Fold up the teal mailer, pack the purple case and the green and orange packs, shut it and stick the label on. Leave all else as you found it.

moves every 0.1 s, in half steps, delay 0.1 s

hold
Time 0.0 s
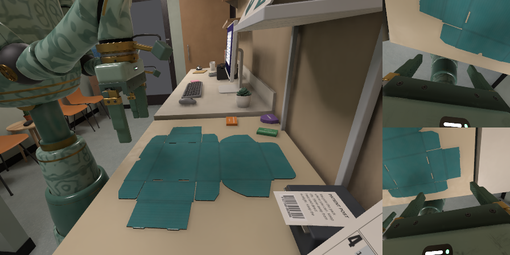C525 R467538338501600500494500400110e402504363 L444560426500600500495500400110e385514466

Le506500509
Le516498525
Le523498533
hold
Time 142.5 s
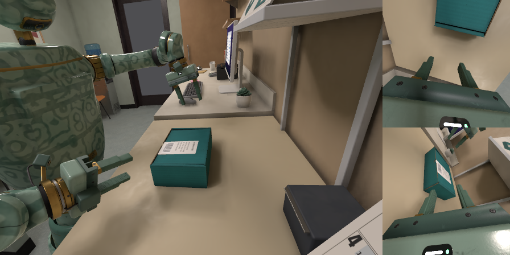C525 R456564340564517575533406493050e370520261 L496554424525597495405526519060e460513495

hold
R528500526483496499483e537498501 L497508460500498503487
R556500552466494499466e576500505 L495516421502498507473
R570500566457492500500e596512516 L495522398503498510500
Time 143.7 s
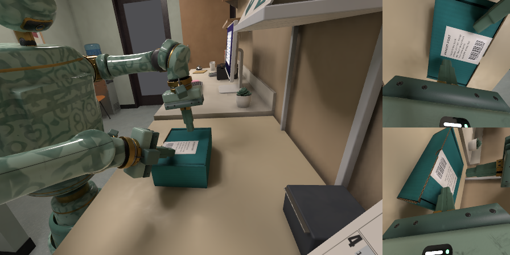C525 R480571363558547566531412535000e405526270 L493564380510599499402510516000e469515452

L497548460499500504500
L499540479499500502500
L499526494
R498504499499500502500 L500512500
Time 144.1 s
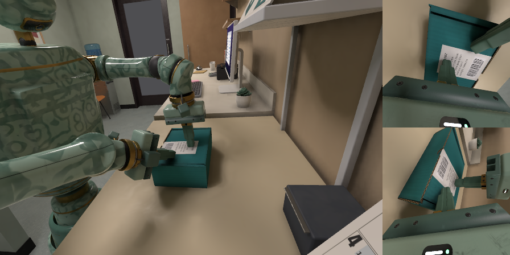C525 R480572363559547566530412535000e405527270 L493573372507600499401507516000e467520442

L502508501
hold
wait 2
R498506499
R498508499
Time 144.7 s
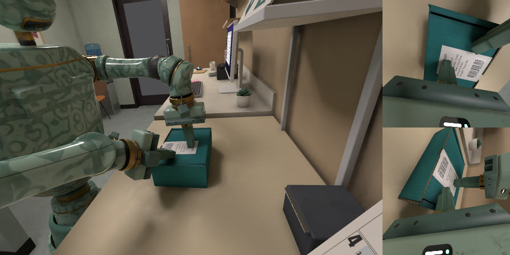C525 R480572363559547566530412536000e405527270 L493573372507600499401507516000e467521442

R498510499 L510508500
L518508499
L524508498
R497510500 L527508498
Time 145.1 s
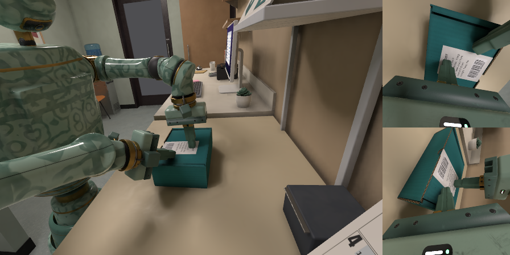C525 R480572363559546566530411535000e405528270 L494573372507600499401507516000e467521441

L522508501
L516508502
hold
hold
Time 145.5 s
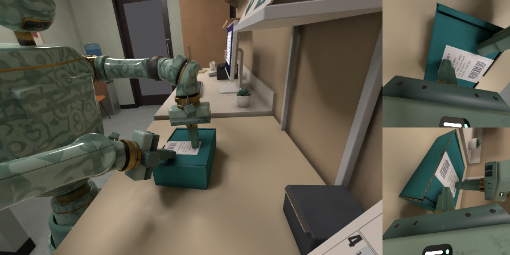C525 R480572363559546566530411535000e405528271 L496573371506600499401506516000e467521439

L510508503
hold
hold
hold
R497512500 L508506503
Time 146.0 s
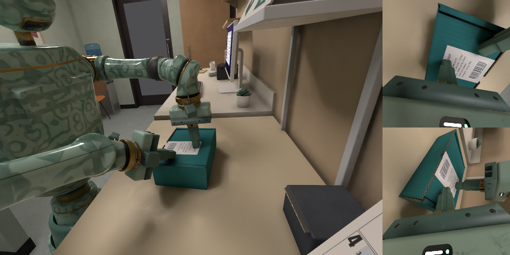C525 R480572363559546566530411535000e405528271 L497573371506600499401507516000e467521439

R497516500
L513506502
L520506500
L523506500
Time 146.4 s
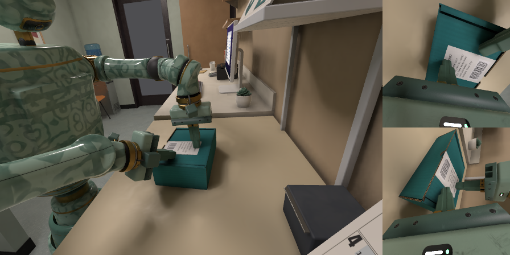C525 R480572363559546566529411535000e405528271 L497573371507600498401507516000e467521439

L521506499
L518506499
hold
L510506500
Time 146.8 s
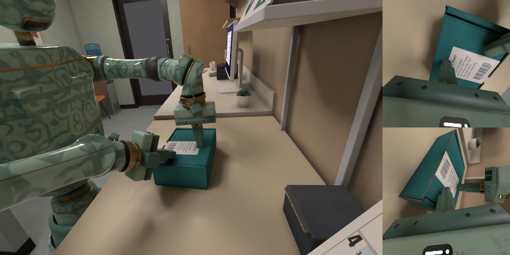C525 R480572363559546566529411535000e405528271 L500573371506600499401506516000e466521437

hold
hold
hold
R496494499 L506480505
R492472494499500504519 L503458512500500497511
